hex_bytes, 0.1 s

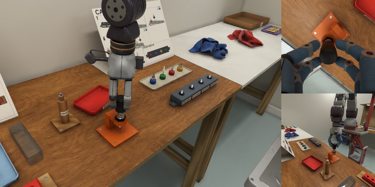R -29 364 491, -1 100 0, -3 0 100, 26, tips 18 -21 146, 18 21 147, -18 21 147, -18 -21 147. Camera 500, 4 57 82, 100 -8 0

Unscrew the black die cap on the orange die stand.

8007FF8007EB7F8A96CA7800800800800800800800800800800800800
